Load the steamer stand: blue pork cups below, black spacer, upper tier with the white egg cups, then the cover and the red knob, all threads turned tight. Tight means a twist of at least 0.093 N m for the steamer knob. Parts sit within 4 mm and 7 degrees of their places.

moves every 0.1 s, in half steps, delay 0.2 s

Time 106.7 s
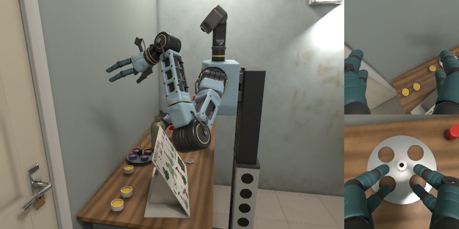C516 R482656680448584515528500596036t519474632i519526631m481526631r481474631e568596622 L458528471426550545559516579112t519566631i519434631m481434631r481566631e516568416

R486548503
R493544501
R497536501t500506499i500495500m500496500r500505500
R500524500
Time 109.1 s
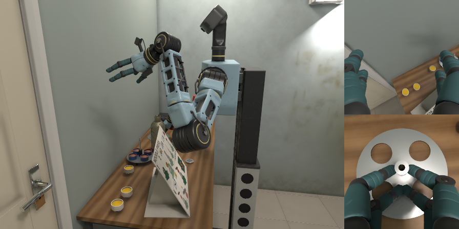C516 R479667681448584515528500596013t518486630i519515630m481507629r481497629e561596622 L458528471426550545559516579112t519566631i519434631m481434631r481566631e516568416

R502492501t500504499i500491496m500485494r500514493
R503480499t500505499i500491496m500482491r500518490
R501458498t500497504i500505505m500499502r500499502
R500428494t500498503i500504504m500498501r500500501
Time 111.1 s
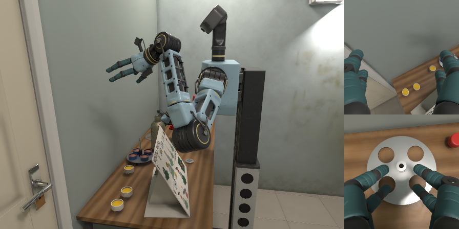C516 R477656681448584515528500596037t518473631i519527631m481527631r481473631e563596623 L458528471426550545559516579112t519566631i519434631m481434631r481566631e516568416

Ri500499500r500501500
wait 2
R493512501
R486528503
R481544503
R484550502
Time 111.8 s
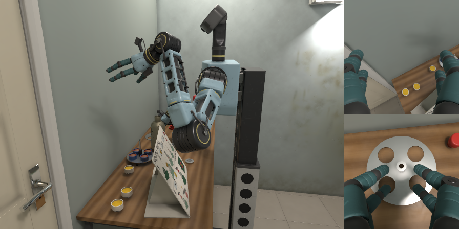C516 R476657681447584515528500596036t518474631i519526631m481526631r481474631e561596624 L458528471426550545559516579112t519566631i519434631m481434631r481566631e516568416

R491546501
R497536501t500505500i500494500m500495500r500505500
R502524501
R503514499m500495500r500505500
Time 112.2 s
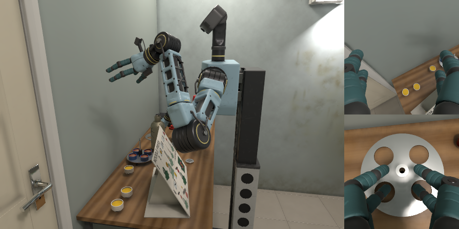C516 R474664682447584515528500596036t518474631i519526631m481526631r481474631e557595624 L457528471426550545559516579112t519566631i519434631m481434631r481566631e516568416

Rt500504500i500494500m500495500r500505500
Rt500504500i500494500m500495500r500505500
Rt500504500i500494500m500495500r500505500
Rt500504500i500497500m500495500r500505500
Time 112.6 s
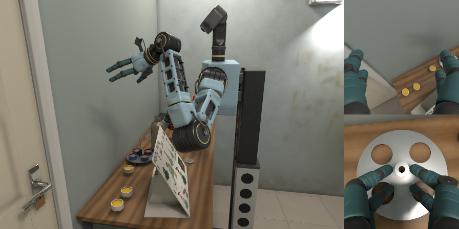C516 R474667682447584515528500596021t518481631i519518631m481519631r481481631e555595623 L458528471426550545559516579112t519566631i519434631m481434631r481566631e516568416

Rt500504500i500500499m500495500r500505500
Rt500499500m500495500r500505500
Rt500499500m500495500r500505500
Ri500499500m500495500r500505500
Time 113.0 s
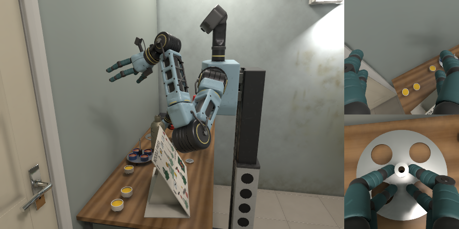C516 R474667682448584515528500596018t518484631i519518631m481514631r481486631e555595623 L458528471426550545559516579112t519566631i519434631m481434631r481566631e516568416

Ri500499500m500495500r500505500
Ri500499500m500495500r500505500
Ri500500499m500495500r500505500
Rt500504499i500494498m500495498r500505498
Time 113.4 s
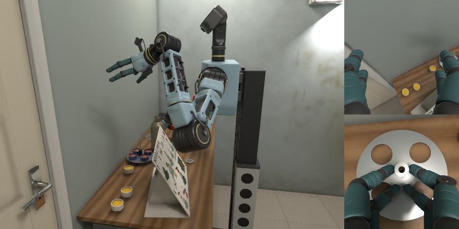C516 R474667682448584515528500596019t518483631i519518631m481508631r481492631e555595623 L458528471426550545559516579112t519566631i519434631m481434631r481566631e516568416

Rt500512495i500481492m500483490r500516491
Rt500520491i500470485m500472481r500527482
Rt500521489i500467481m500470478r500530478
Ri500468482r500529479
Rt500511496i500482491m500476486r500523486
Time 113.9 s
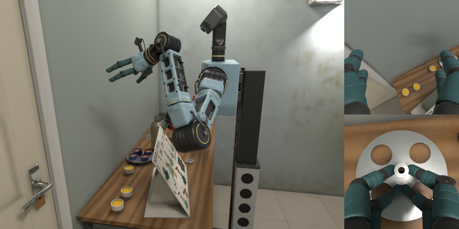C516 R474667682448584515528500596011t518487629i519513630m481505630r481495630e555595623 L457528471426550545559516579112t519566631i519434631m481434631r481566631e516568416

Rt500508497i500484491m500475485r500525485
Rt500505498i500487493m500479487r500521487
R502502501t499497501i500498499m500493495r500507495
Rt499487503i500512502m500511500r500489500
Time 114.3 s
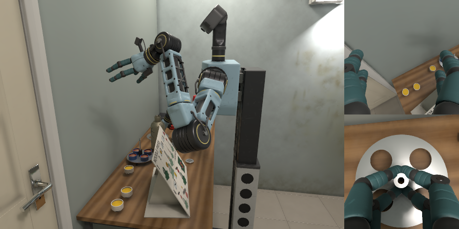C516 R474666682449584515528500596000t519494627i519505627m481505630r481495630e555595624 L458528471426550546559516579112t519566631i519434631m481434631r481566631e516568416

R503500499501500503500t499484504i500517504m500518502r500483502
Rt500485503i500518503m500516502r500482502
Rt500493501i500511502r500489501
Rt500498500i500504500r500496500
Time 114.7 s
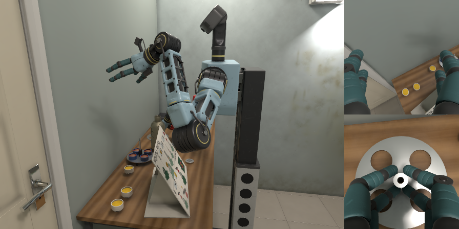C516 R474667682448584515528500596019t518481630i519516630m481515631r481484630e555595624 L458528471426550545559516579112t519566631i519434631m481434631r481566631e516568416

hold
R504498500
R512498496
R519496495
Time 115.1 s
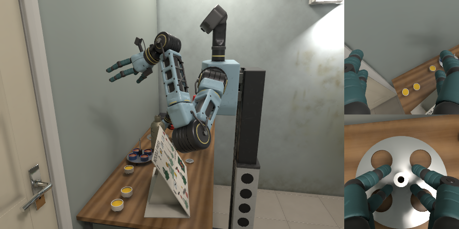C516 R474667682448584515528500596030t518477631i519523631m481522631r481477631e555595623 L457528471426550545559516579112t519566631i519434631m481434631r481566631e516568416

R523498492
R520498493
hold
R507498499
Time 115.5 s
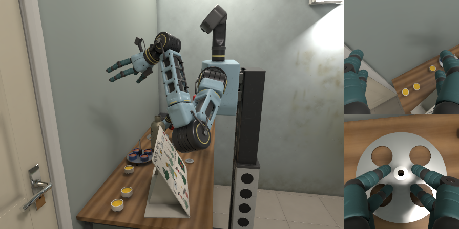C516 R477667681448584515528500596030t518477631i519523631m481522631r481477631e558596623 L458528471426550545559516579112t519566631i519434631m481434631r481566631e516568416

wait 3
R503500499
Rt500505500i500496500m500494499r500504500
hold
Rt500505500m500495500r500504500
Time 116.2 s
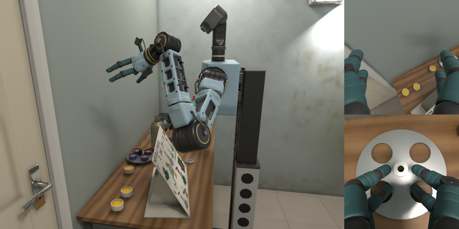C516 R478666681448584515528500596029t518477631i519523631m481522631r481477631e559596622 L458528471426550545559516579112t519566631i519434631m481434631r481566631e516568416

R501500498t500505500i500496500m500496500r500504500
Rt500505500i500496500m500496500r500504500
Rt500499500m500495500r500504500
Ri500501500m500495500r500504500
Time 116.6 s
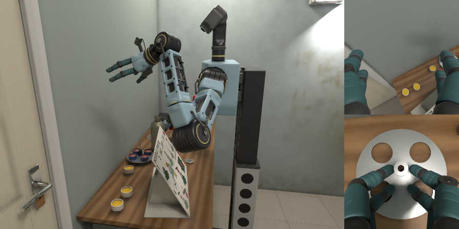C516 R478667680448584515528500596019t518483631i519518631m481516631r481482631e559596622 L458528471426550545559516579112t519566631i519434631m481434631r481566631e516568416

Ri500501500m500496500r500504500
Rm500495500r500504500
Rm500495500r500504500
Rr500504500
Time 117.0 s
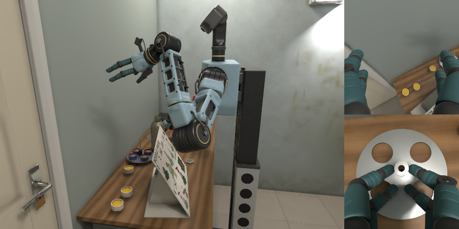C516 R478667680448584515528500596020t518482631i519518631m481511631r481487631e559596622 L458528471426550545559516579112t519566631i519434631m481434631r481566631e516568416

Rm500495500r500504500
Rt500504499i500494498m500495498r500505498
Rt500513495i500481492m500483490r500517491
Rt500505500i500496500m500499500r500504500
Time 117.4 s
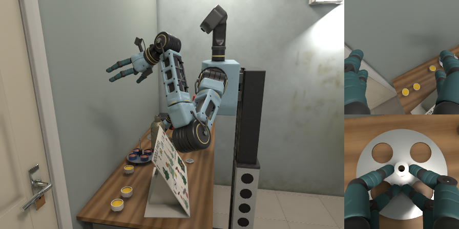C516 R478667680448584515528500596020t518482631i519518631m481506631r481491631e559596622 L458528471426550545559516579112t519566631i519434631m481434631r481566631e516568416

Rt500498501i500502501
hold
Rt500505498i500494498m500494497r500506497
Rt500514494i500480492m500481489r500518490
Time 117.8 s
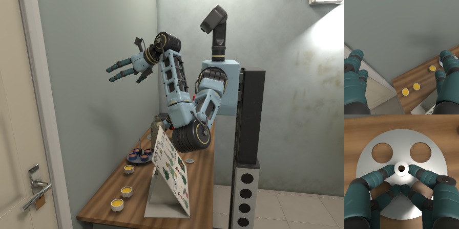C516 R478667680448584515528500596018t518483631i519517631m481506631r481492631e559596622 L458528471426550545559516579112t519566631i519434631m481434631r481566631e516568416

Rt500522490i500469484m500470480r500528481
Rt500522489i500467481m500469477r500530478
Rm500470478r500529479
hold
Rt500515493i500475487m500477485r500522486
Rt500509497i500484494m500485492r500514493
Ri500485494m500486493r500513493
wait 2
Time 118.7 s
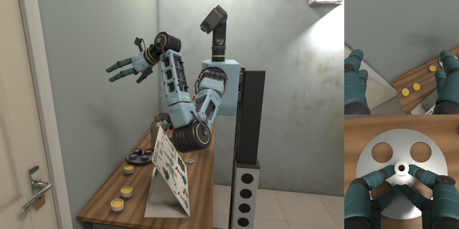C516 R478667680448584515528500596014t518485630i519516631m481505630r481494630e559596622 L458528471426550545559516579112t519566631i519434631m481434631r481566631e516568416

hold
hold
hold
R503498499
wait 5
R503496499
R503492499
R503490499
R502488501
R502488501t500512496i500481492m500482490r500517491
Rt500514494i500478489m500479487r500520488
Rt501516493i500475487m500476485r500523486
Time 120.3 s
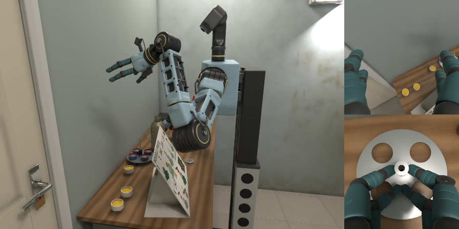C516 R478666680448584515528500596014t518485630i519516631m481505630r481494630e560596622 L457528472426550545559516579112t519566631i519434631m481434631r481566631e516568416

Rt501518491i500472484m500474482r500526483
R501494498t500520491i500469482m500471480r500528481
Rt500520490i500468481m500470478r500530479
Rt500514493i500479487m500469478r500531479
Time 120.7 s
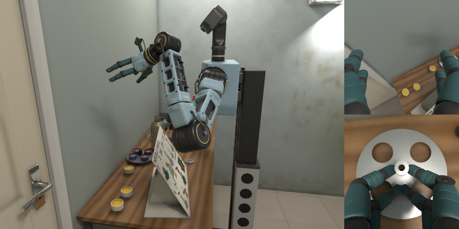C516 R478665681448584515528500596010t519487629i519513630m481504630r481494630e560596622 L458528472426550545559516579112t519566631i519434631m481434631r481566631e516568416

R501500498
Rt500496504i500505505m500500501r500502501
Rt500496504
R503502499t500498503
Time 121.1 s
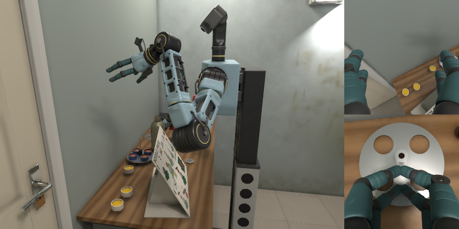C516 R477665680448584515528500596000t519493628i519505627m481504631r481494630e560596622 L458528471426550545559516579112t519566631i519434631m481434631r481566631e516568416

Rt500502501i500499502
Rt500504500i500497501
Rt500504500i500496500
Rt500505498i500493497m500489495r500511495
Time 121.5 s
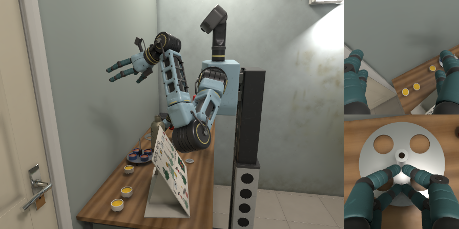C516 R478665680448584515528500596000t519492631i519507631m481507632r481493632e560596622 L458528471426550545559516579112t519566631i519434631m481434631r481566631e516568416

Rt500507496i500488493m500485492r500515492
R502500501499498497500t500501498i500496497m500493496r500507496
R502500501498494495500t500490500i500509500m500508499r500492499
R502502501498490490500t500484501i500517501m500517500r500483500
R501502503496488488500
R500502504498486484500
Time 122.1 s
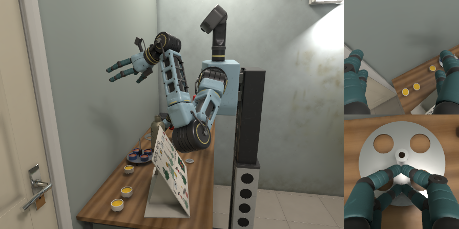C516 R478665680449585514526500596004t519489630i519509630m481508631r481491631e559596623 L458528471426550545559516579112t519566631i519434631m481434631r481566631e516568416

R500504506497484481500
R496504505497482481500
R491504505497482481500
R486504507498484484500
